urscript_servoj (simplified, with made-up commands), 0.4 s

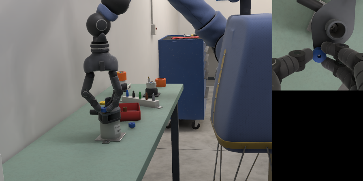R joints 139 -7 -114 104 -47 40 11, 559 275 127, 0 1 -100, -97 -25 0, 13, tips 0 -19 176, 15 15 177, -15 18 178. Torso joints 507. Base. Camera 338 1512 435, 9 -98 -20, -100 -8 -4
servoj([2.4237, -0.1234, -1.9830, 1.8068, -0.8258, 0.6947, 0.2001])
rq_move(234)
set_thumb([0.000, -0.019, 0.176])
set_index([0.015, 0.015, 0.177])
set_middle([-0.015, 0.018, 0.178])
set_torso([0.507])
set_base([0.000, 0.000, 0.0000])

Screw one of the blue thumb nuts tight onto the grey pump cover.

servoj([2.3657, -0.1015, -1.9178, 1.8019, -0.9346, 0.6609, 0.7421])
rq_move(255)
set_thumb([0.000, 0.009, 0.162])
set_index([0.015, -0.005, 0.168])
set_middle([-0.015, -0.006, 0.168])
set_base([0.000, 0.000, -0.0003])
